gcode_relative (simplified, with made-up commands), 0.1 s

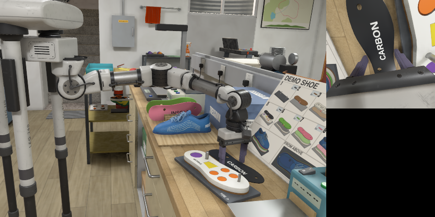R 856 -140 12, 1 0 -100, -91 -41 -1, 75. Base. Camera 626 -1043 445, -2 96 -27, 100 4 4

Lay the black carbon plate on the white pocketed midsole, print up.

G91 G1 X0.0 Y0.0 Z0.0 A0.0 B0.0 C0.0 S65.9
